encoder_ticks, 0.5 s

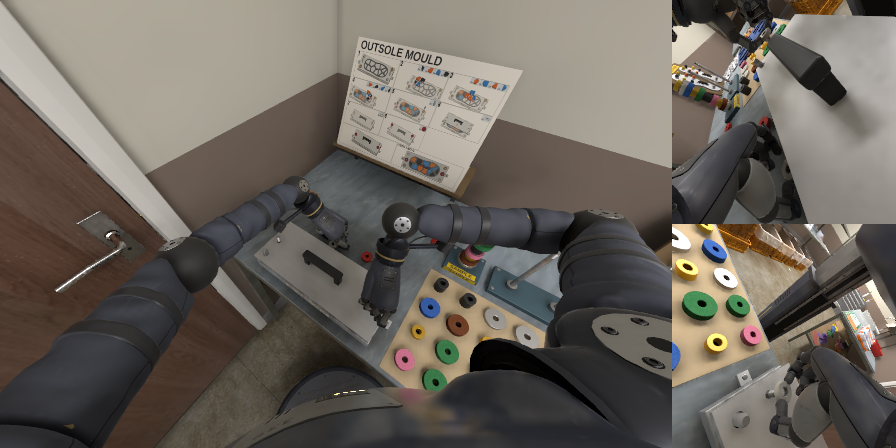R joints 53 56 -78 124 100 -79 -101, 281 -154 79, 8 17 -98, -93 36 -1, 12, tips 17 28 107, 17 65 108, 6 45 65, -10 42 57, -22 41 52. L joints 63 -5 -81 40 104 -73 -110, 521 -114 8, 13 -16 -98, 77 64 0, 24, tips 16 -20 106, 17 -74 108, 6 -43 75, -10 -41 66, -21 -39 60. Torso joints 726. Base. Head -14 52. Camera 123 -19 630, 60 -15 -79, -25 -97 0
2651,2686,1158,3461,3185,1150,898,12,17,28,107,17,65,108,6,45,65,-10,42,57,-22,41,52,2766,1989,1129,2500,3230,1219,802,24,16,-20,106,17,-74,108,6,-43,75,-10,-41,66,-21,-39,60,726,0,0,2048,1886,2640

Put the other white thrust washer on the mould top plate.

2626,2676,1144,3435,3156,1166,878,0,16,30,105,19,59,105,6,45,65,-11,42,57,-21,41,52,2755,1973,1132,2461,3227,1221,774,24,16,-20,106,17,-74,107,7,-43,75,-10,-41,67,-21,-39,60,726,0,0,2048,1887,2640
